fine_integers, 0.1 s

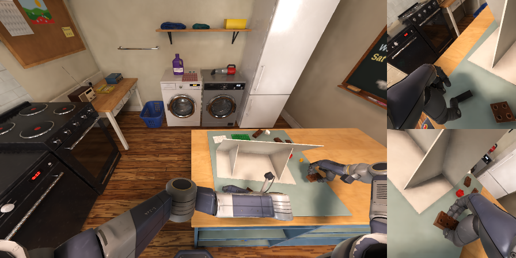R 440 -624 944, 0 1 -100, 98 20 0, 25, tips 14 27 124, 23 67 125, 5 67 125, -10 42 56, -22 42 51. L 361 -195 915, 18 -10 -98, -49 -87 0, 15, tips 17 -25 107, 17 -68 107, 6 -43 75, -10 -40 66, -21 -39 59. Base. Camera 117 -5 1554, 75 -1 -66, -1 -100 0
43976,-62362,94429,-19848,-24312,-78,2513,1450,2716,12357,2252,6725,12508,525,6733,12475,-1042,4215,5592,-2200,4187,5100,36091,-19459,91536,29773,-7725,3019,1539,1735,-2535,10657,1748,-6802,10734,614,-4346,7453,-979,-4040,6564,-2134,-3881,5928,0,0,0

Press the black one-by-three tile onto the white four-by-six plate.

43989,-62338,94442,-19847,-24314,-71,1052,1849,6608,10563,2056,4541,11708,508,4805,11646,-1063,4240,5564,-2134,4108,5154,36113,-19448,91462,29779,-7731,3019,1546,1755,-2486,10651,1747,-6808,10729,611,-4420,7443,-981,-4046,6544,-2109,-3882,5923,2,1,-2
